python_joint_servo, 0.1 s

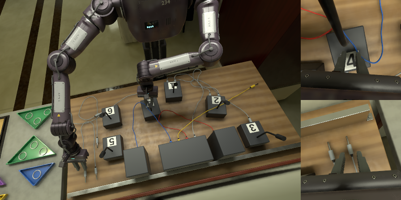R joints 62 55 -91 47 -31 2 94, 626 -548 56, 50 -8 -86, -17 -99 0, 28. L joints 70 -7 -102 88 -78 -35 169, 353 -125 95, 25 -6 -97, -26 -97 -1, 22. Torso joints 826. Base. Camera 803 -125 976, -47 1 -88, 19 98 -9
right.servo_j([1.081, 0.957, -1.584, 0.814, -0.545, 0.043, 1.649])
right.gripper.move(0.028)
left.servo_j([1.218, -0.115, -1.774, 1.544, -1.356, -0.610, 2.956])
left.gripper.move(0.022)
torso.move(0.826)
base.move(0.000, 0.000, 0.000)

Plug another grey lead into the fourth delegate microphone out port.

right.servo_j([1.061, 0.827, -1.600, 0.601, -0.530, 0.132, 1.605])
left.servo_j([1.218, -0.114, -1.774, 1.544, -1.355, -0.610, 2.955])
